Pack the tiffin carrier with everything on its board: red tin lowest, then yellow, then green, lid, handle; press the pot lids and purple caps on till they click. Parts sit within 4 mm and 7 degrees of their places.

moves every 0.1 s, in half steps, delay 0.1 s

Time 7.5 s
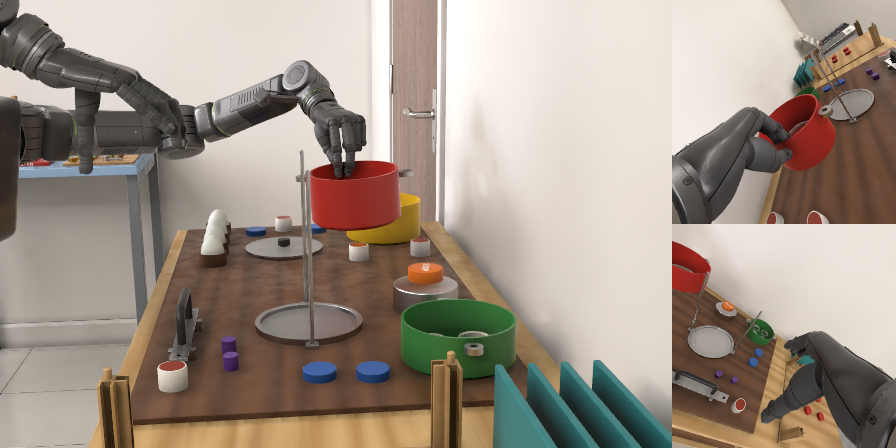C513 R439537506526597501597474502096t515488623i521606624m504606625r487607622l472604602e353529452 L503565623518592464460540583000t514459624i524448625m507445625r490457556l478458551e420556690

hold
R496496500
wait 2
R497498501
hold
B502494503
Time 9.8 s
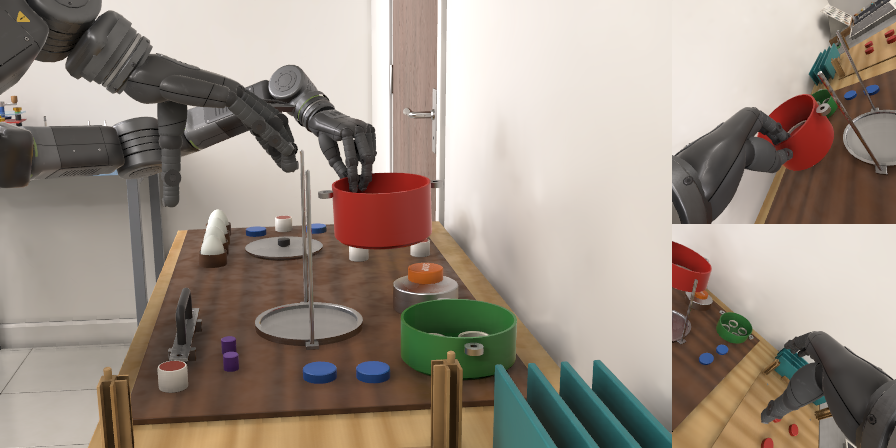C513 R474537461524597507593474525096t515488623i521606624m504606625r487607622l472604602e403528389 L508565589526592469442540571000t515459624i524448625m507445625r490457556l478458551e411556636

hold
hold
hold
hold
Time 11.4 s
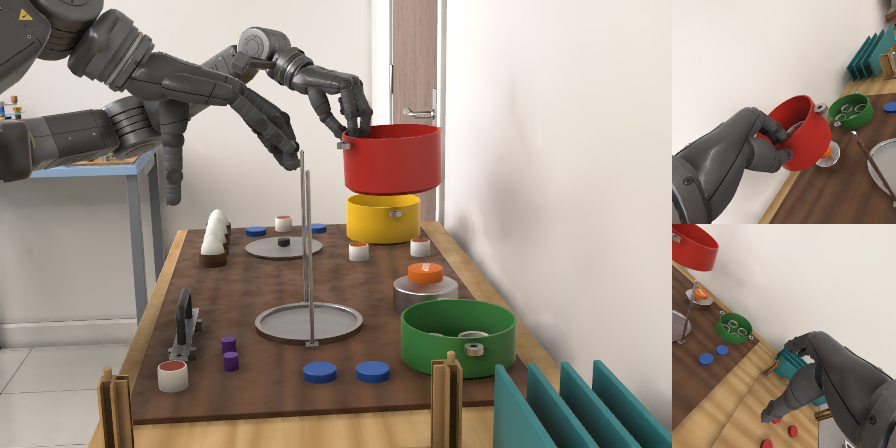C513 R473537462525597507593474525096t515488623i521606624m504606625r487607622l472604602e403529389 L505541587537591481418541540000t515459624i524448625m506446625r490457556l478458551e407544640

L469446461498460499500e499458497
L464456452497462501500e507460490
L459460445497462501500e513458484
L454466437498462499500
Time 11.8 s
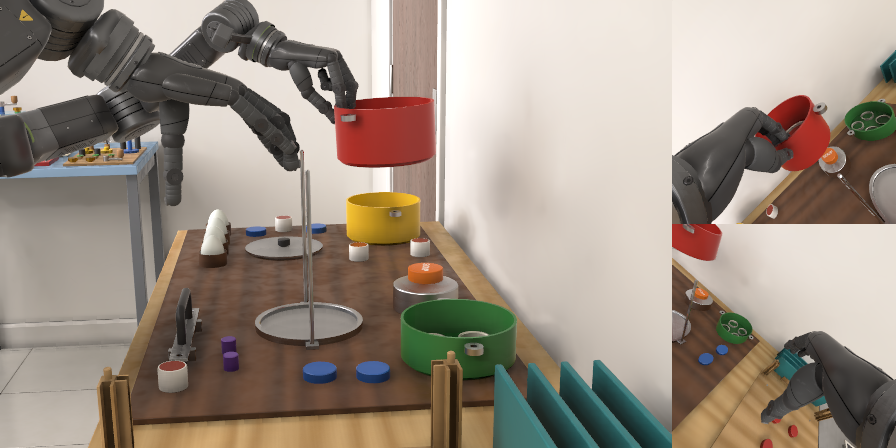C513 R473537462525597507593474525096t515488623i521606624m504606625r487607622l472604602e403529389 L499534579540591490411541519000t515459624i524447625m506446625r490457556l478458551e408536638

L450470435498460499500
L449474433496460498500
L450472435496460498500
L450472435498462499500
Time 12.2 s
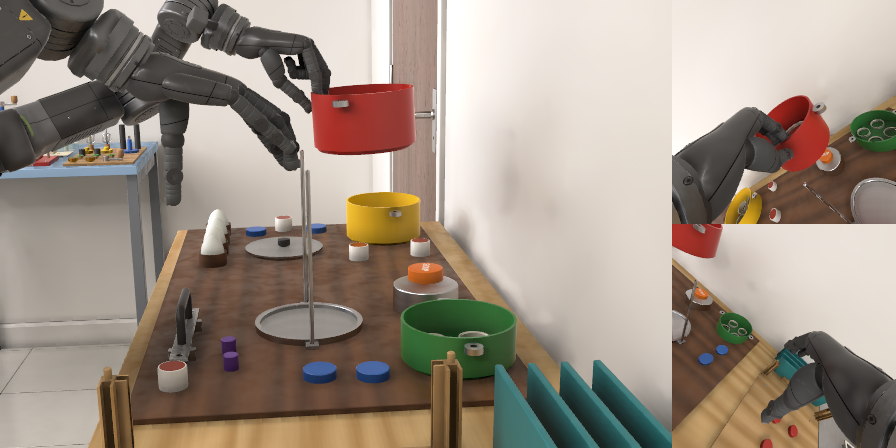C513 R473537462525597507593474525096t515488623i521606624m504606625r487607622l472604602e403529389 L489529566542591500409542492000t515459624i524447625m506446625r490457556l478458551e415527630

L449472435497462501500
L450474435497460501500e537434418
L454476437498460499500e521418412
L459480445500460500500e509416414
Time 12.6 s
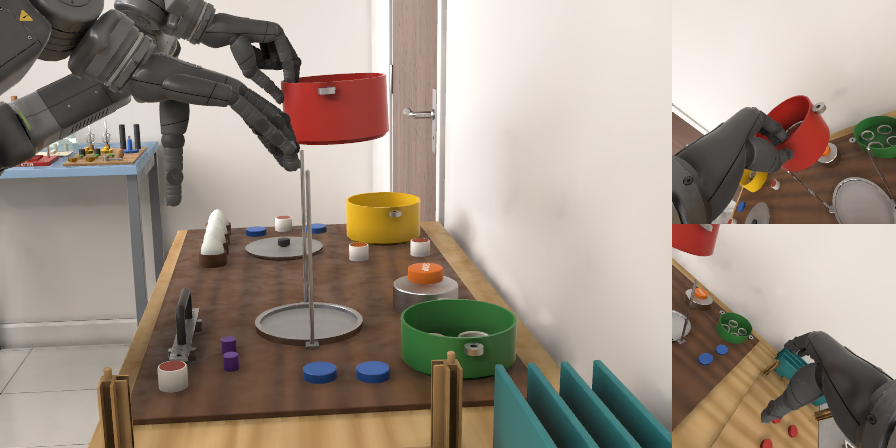C513 R474537462525597507593474525096t515488623i521606624m504606625r487607622l472604602e403529389 L479523552540591511416541464000t515459624i524447625m506447625r490457556l478458551e422514614

L463484451497462501500e503426418
L466498457497466501500e494434425
L471508465500472500500e484438435
L481514481501482498500e484456458
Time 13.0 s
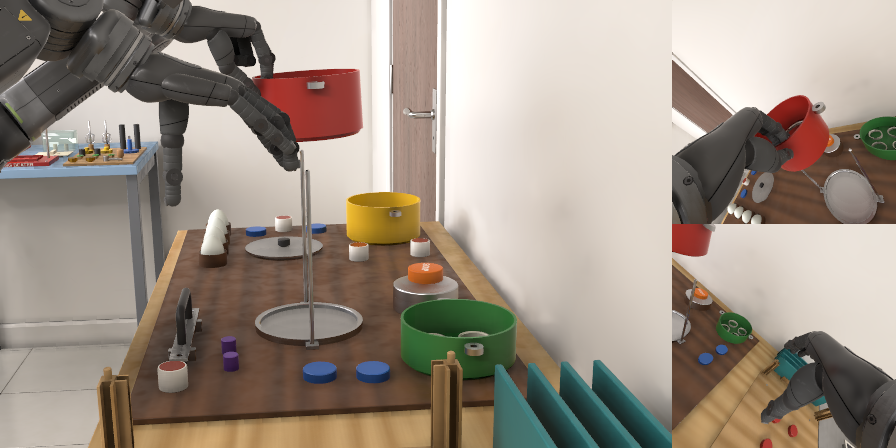C513 R473537461525597507593474525096t515488623i521606624m504606625r487607622l472604602e403529389 L472524543536591519426541446000t516459624i524447625m506447625r490457556l478458551e421500599

L489516494500492500500e489478483
L496512503e492488494
L498504504e493490496
Le496494495
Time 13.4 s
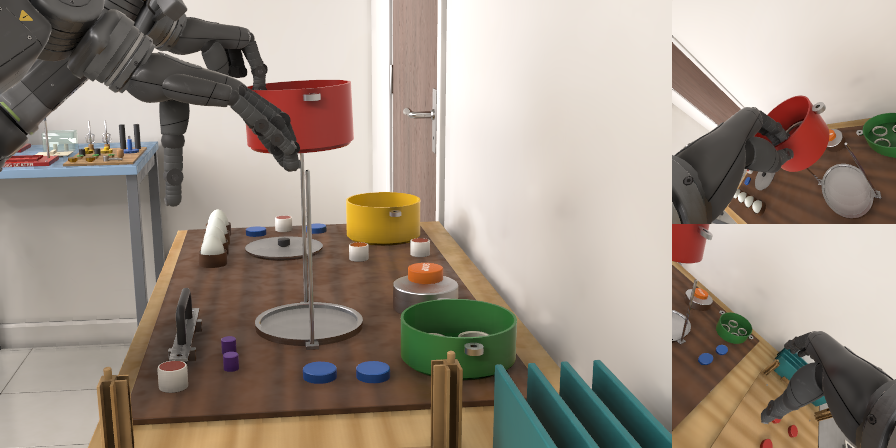C513 R473537462525597507593474525096t515488623i521606624m504606625r487607622l472604602e403529389 L472527543535591520427540444000t516459624i524447625m506447625r490457556l478458551e419496597

L497498501501500498500
L497498501
hold
Lt510455470
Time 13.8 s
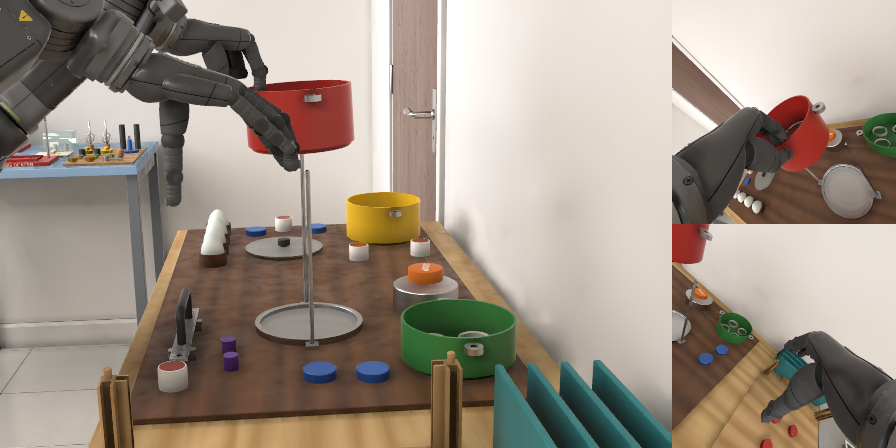C513 R473537461525597507593474525096t515488623i521606624m504606625r487607622l472604602e403529389 L472527543535591520427540444000t516459624i524447625m506447625r490457556l478458551e419496596

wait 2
L497496505
hold
L495498504
hold
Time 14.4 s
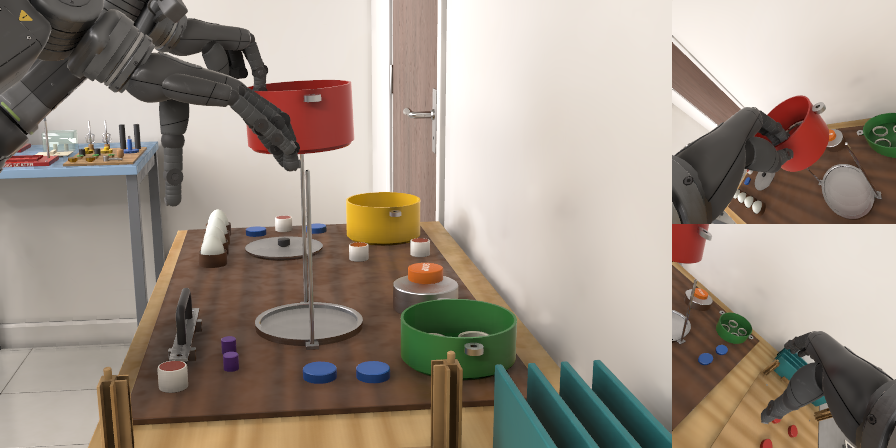C513 R473537462525597507593474525096t515488623i521606624m504606625r487607622l472604602e403529389 L472527543535591520427540444000t515459624i524447625m506447625r490457556l478458551e419496597

hold
hold
L499498502500504500500e494494503
L498500504500510500500e488490510
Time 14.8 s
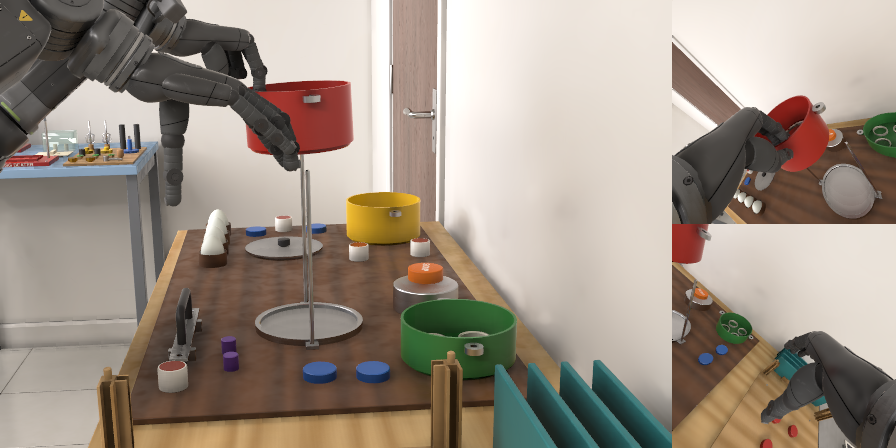C513 R473537462525597507593474525096t515488623i521606624m504606625r487607622l472604602e403529389 L472527543535591520427540445000t515459624i524447625m506447625r490457556l478458551e418496597

L498504504501518503500e480488521
L496510503500524504500e476490528
L498528504500520504500e482494526
L498544504499514502500e495504518
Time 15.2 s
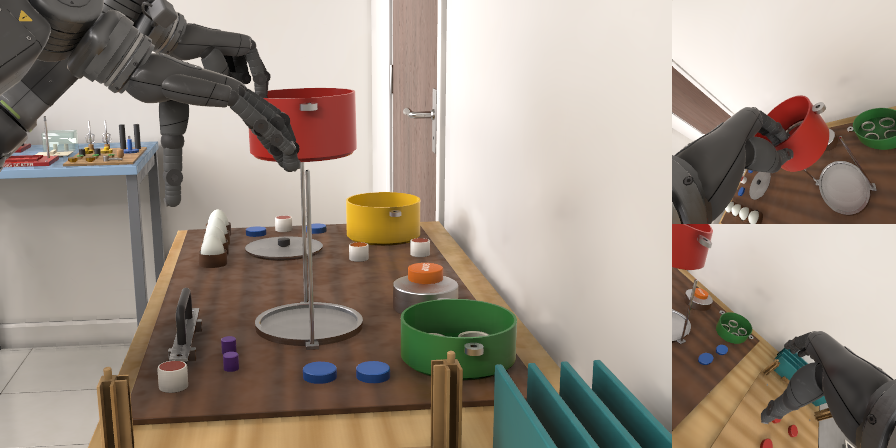C513 R473536462525597507593474525096t515488623i521606624m504606625r487607622l472604602e403529389 L472532543535593514418538457000t515459624i524447625m506447624r490457556l478458551e414494602

L497562501e511516510
L497568501e519522503
L497552501
L496534503500500500500
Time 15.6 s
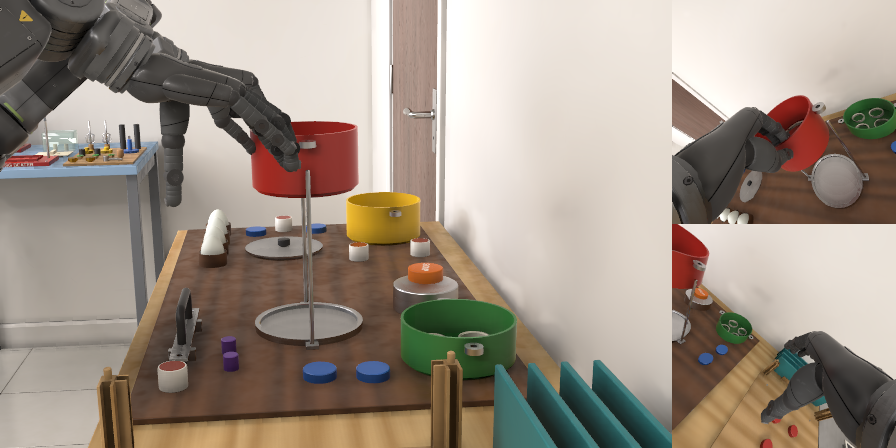C513 R474537461525597507593474525096t515488623i521606624m504606625r487607622l472604602e403529389 L472543543535593513417537458000t515459624i524447625m506447624r490457556l478458551e417498603

L496514503
L496506503t509456471
hold
hold
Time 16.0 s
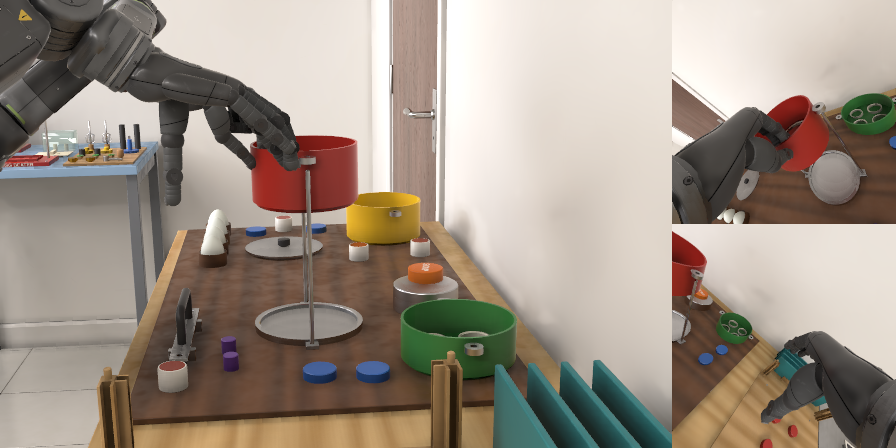C513 R473537462525597507593474525096t515488623i521606624m504606625r487607622l472604602e403529389 L472546543534593513417537458000t515459624i524447625m506447624r490457556l478458551e418499603

hold
hold
L497500501
L497502501
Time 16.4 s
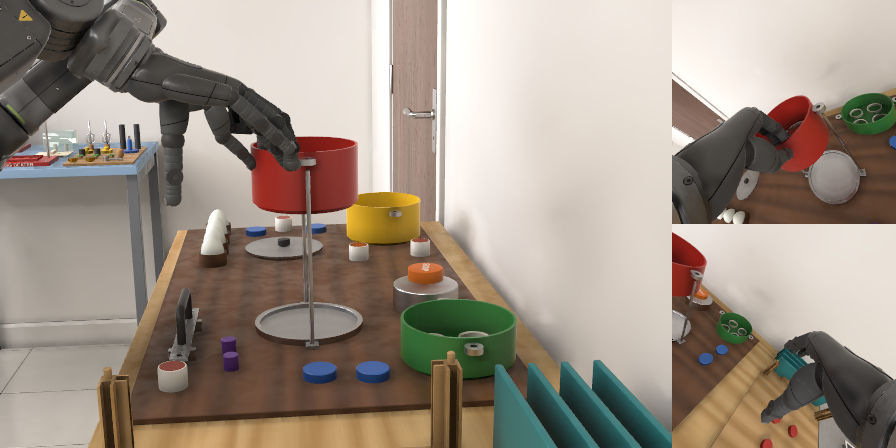C513 R473537462525597507593474525096t515488623i521606624m504606625r487607622l472604602e403529389 L472546543534593513417537458000t515459624i524447625m506447624r490457556l478458551e418499603

L499506502
L499508502
L497510501
L497508501
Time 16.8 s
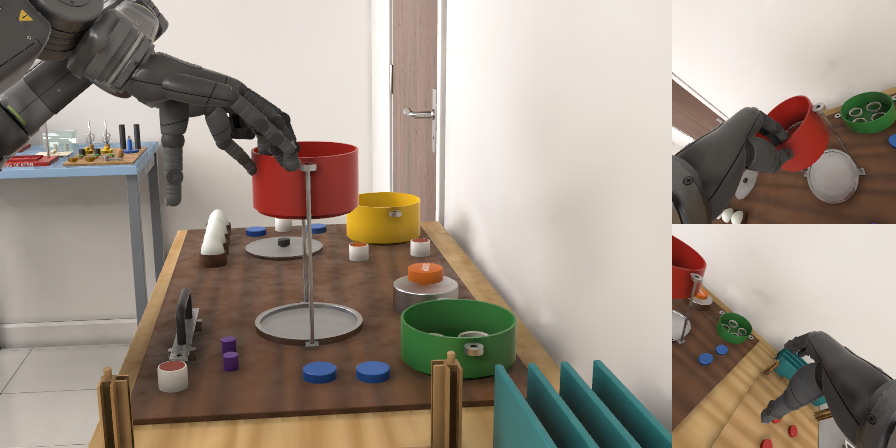C513 R473537462525597507593474525096t515488623i521606624m504606625r487607622l472604602e403529389 L472548543534593513417537458000t515459624i524447625m506447624r490457556l478458551e419500603

L496506503
L496504503
hold
hold
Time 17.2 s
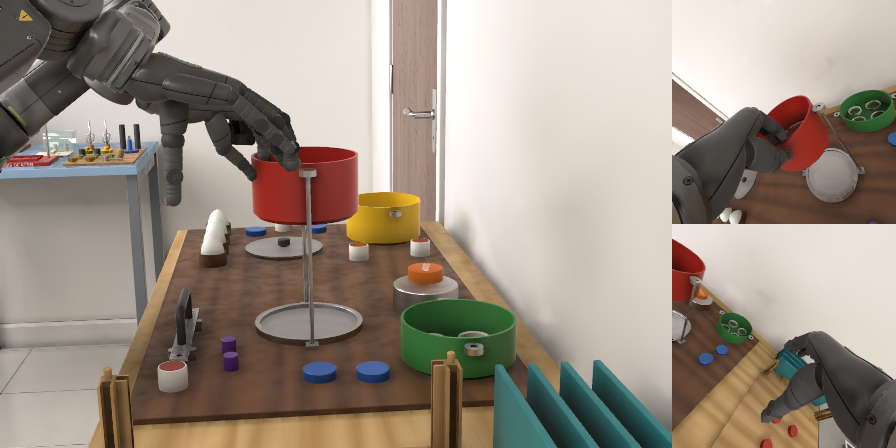C513 R473537462525597507593474525096t515488623i521606624m504606625r487607622l472604602e403529389 L472550543534593513417537458000t515459624i524447625m506447624r490457556l478458551e420500603

hold
L497514501
L496534503
L496556503e518520491
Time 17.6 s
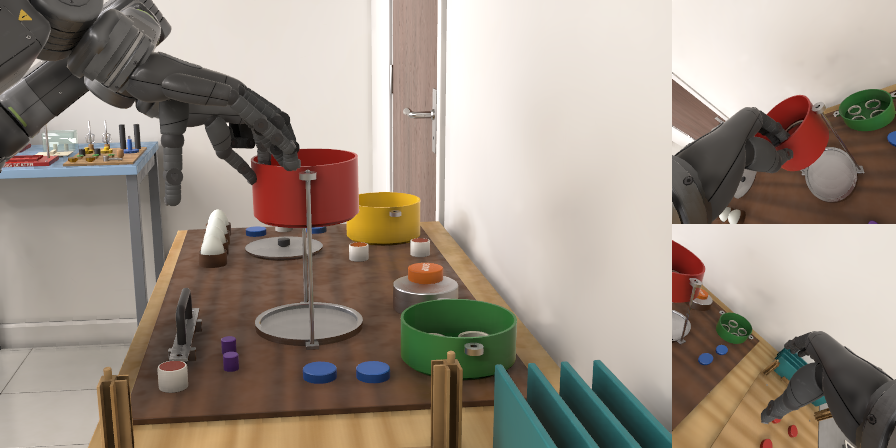C513 R473537462525597507593474525096t515488623i521606624m504606625r487607622l472604602e403529389 L472554543534593513417537458000t515459624i524447625m506447624r490457556l478458551e421502603

L498570504499498497500e523526490
L497578501e527530487
L497580501e530536486
L497580501e530540486
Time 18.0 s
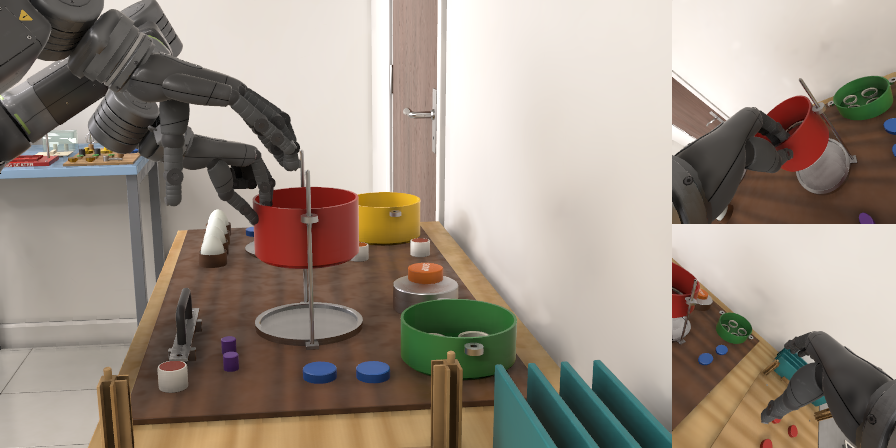C513 R473537462525597507593474525096t515488623i521606624m504606625r487607622l472604602e403529389 L472572543535593513417537457000t515459624i524447625m506447624r490457556l478458551e426508600

L496578503e528540485
L497572501e526540484
L497562501e522534484
L497544501
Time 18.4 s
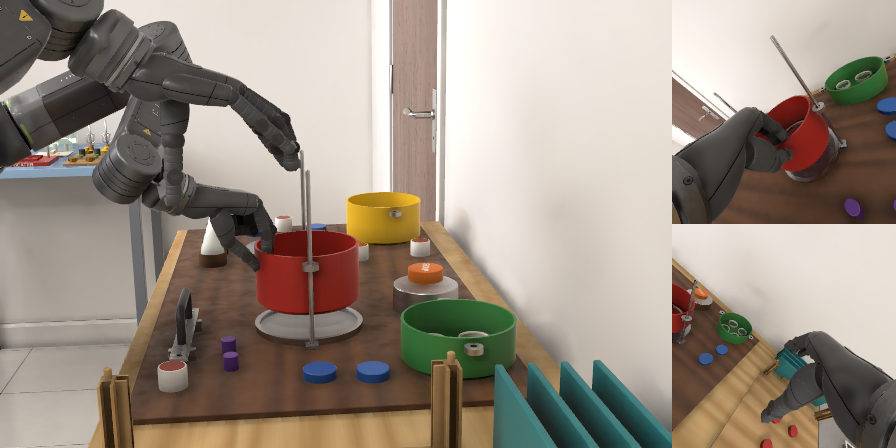C513 R473537462525597507593474525096t515488623i521606624m504606625r487607622l472604602e403529389 L472585543535593513418537457000t515459624i524447625m506447624r490457556l478458551e432516597

L496530503
L498518504
L499516502
L499508502
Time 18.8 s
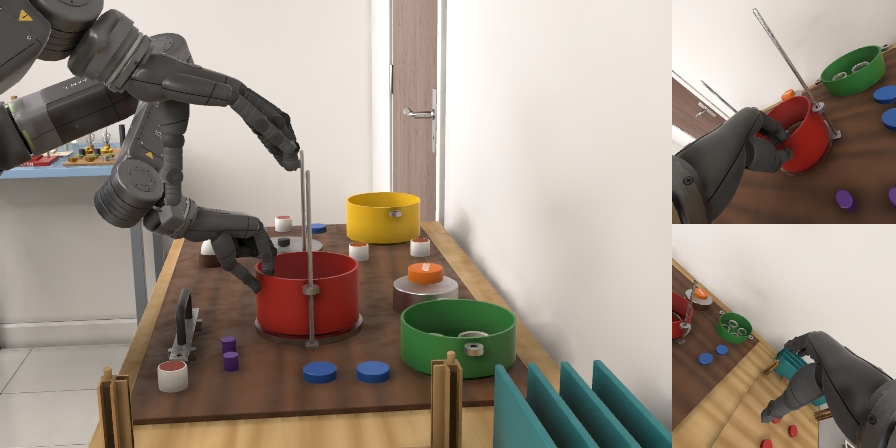C513 R473537462525597507593474525096t515488623i521606624m504606625r487607622l472604602e403529389 L472591543535593513418537457000t515459624i524447625m506447624r490457556l478458551e433520596

L497504501
hold
hold
L499496502
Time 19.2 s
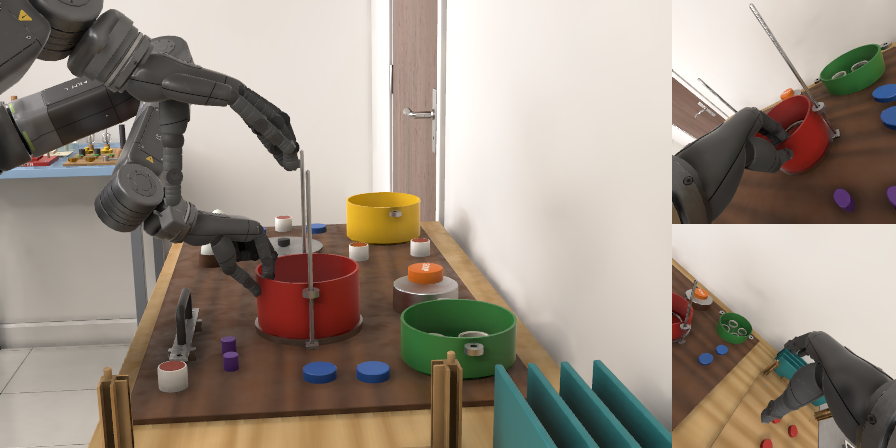C513 R473537462525597507593474525096t515488623i521606624m504606625r487607622l472604602e403529389 L472591543535593513418537457000t515459624i524447625m506447624r490457556l478458551e434520596

hold
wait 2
L497498501t508460476i494522488m499522484
L496500503t503480492i497510496m500511494
L496500503500500500500t500501500i500499500m500500501
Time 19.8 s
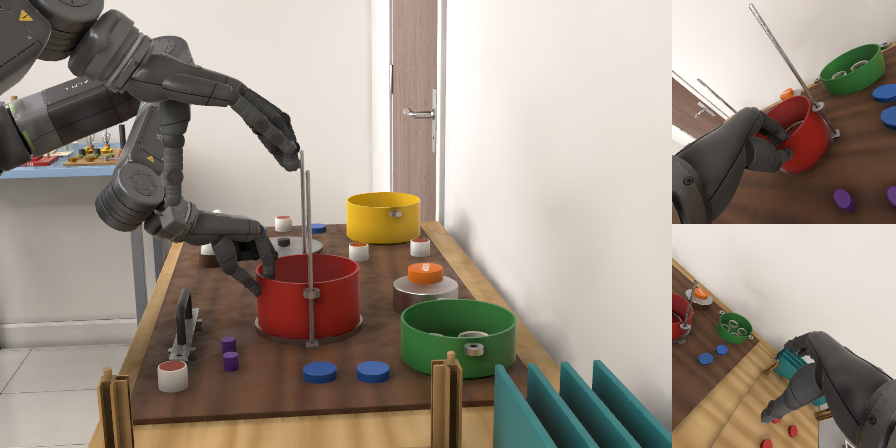C513 R473537462525597507593474525096t515488623i521606624m504606625r487607622l472604602e403529389 L472591543535593513418537457000t515459624i524447626m506446625r490457556l478458551e434520596

Lm499499500
Lt500502500i500499500m499499500
Lt500502500i500499500m499499499
Lt500503499i500497499m500497499
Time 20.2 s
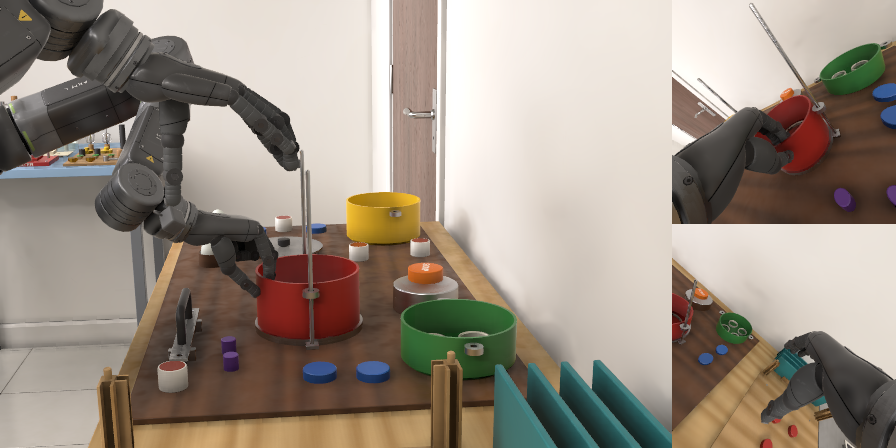C513 R473537462525597507593474525096t515488623i521606624m504606625r487607622l472604602e403529389 L472592543534593513417537457003t515462624i524444626m506444625r490457556l478458551e434521596

Lt500510499i500491499m500490499r500502504l500502504
Lt500514500i500486500m500485500r500501503l500501503
Lt500516501i500483501m500482501r500502507l501502506
Lt500517501i500483500m500482501r500501504l501500503
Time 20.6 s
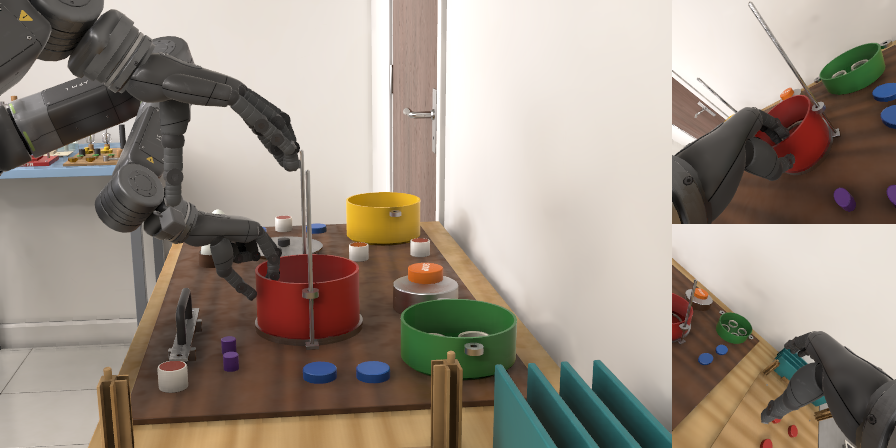C513 R473537462525597507593474525096t515488623i521606624m504606625r487607622l472604602e403529389 L472592543535593513417537457025t515473624i524434625m506432625r490458559l478459554e434521596

Lt500517500i500483499m501483500r500500504l500500503
Lt500514500i500486500m501487500r500500502l500500502
Lm500494500r500500502
Lm500498500
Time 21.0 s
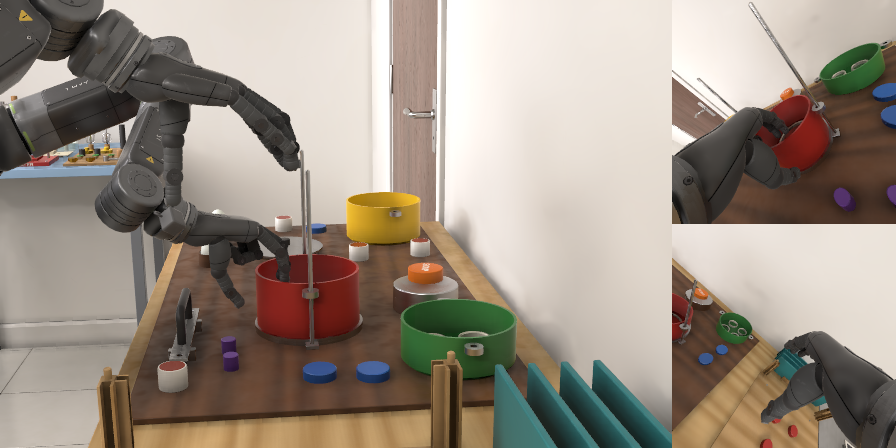C513 R473537462525597507593474525096t515488623i521606624m504606625r487607622l472604602e403529389 L472592543535593513417537457064t515492624i524413625m506412625r490459564l478460558e434521596

Lr500500502l501500501
Lr500501501
Lr500501501l500501501
Ll500501501
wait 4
L494486499
L488466498
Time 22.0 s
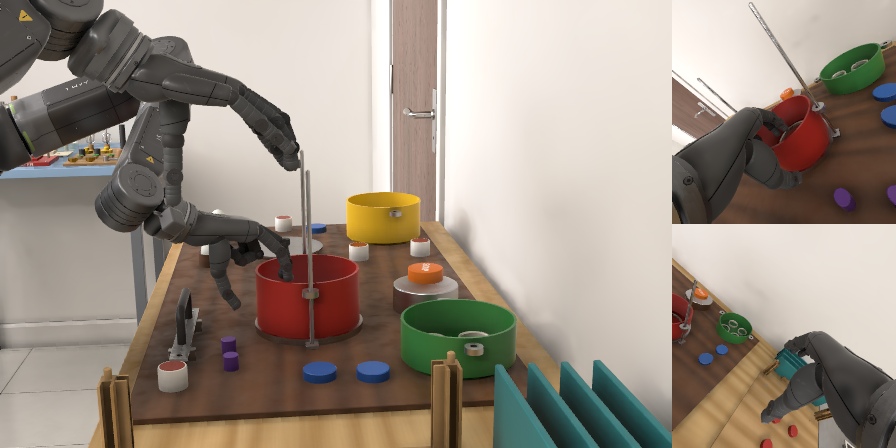C513 R473537462525597507593474525096t515488623i521606624m504606625r487607622l472604602e403529389 L472591543535593513417537457068t515494624i524411626m506411625r490460566l478461560e433520596

L495444502499504502500
L510432507500510504500e470458532
L537436520500518509500
L566452530501528512500
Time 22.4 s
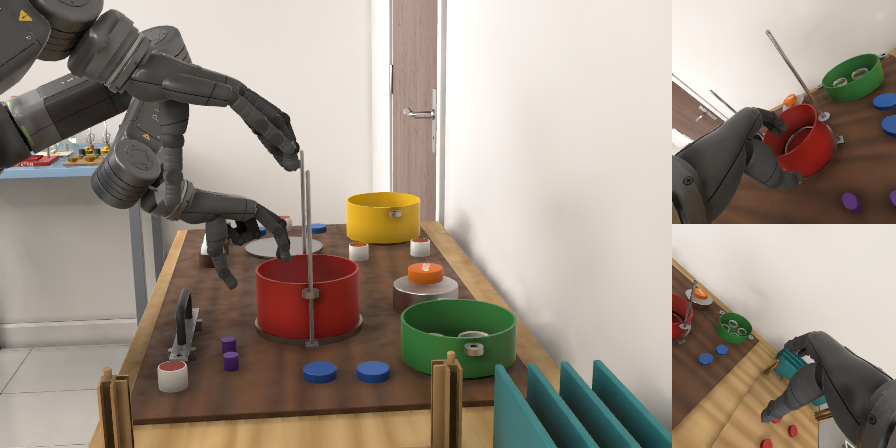C513 R473537461525597507593474525096t515488623i521606624m504606625r487607622l472604602e403529389 L473580544533594512415535461068t515494624i524411626m506411625r490460566l478461560e428513603

L586466538501534514500
L599470543501534514500e471506555
L603470545500532513500e479508541
L607468545501532512500e490516528
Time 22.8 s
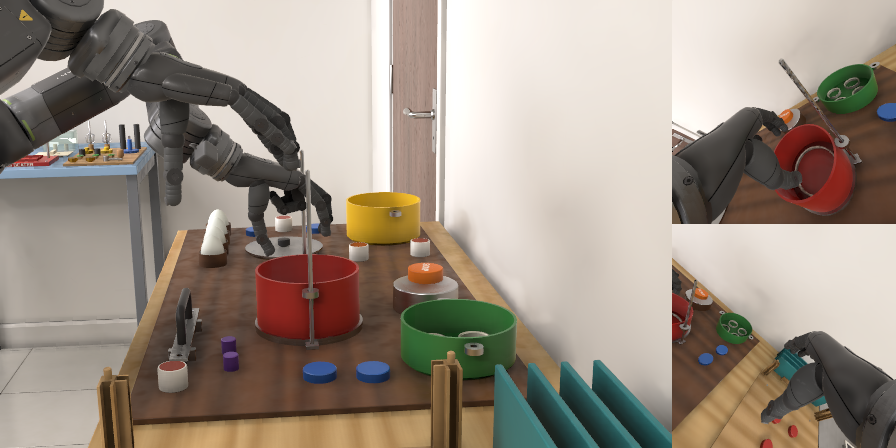C513 R473537462525597507593474525096t515488623i521606624m504606625r487607622l472604602e403529389 L491574551525597506405526482068t515494624i524411626m506411625r490460566l478461560e422514615

L605470546501534512500e501522514
L606472547501532512500e513522498
L607474545501532512500e524524481
L606476542500534513500e538536466
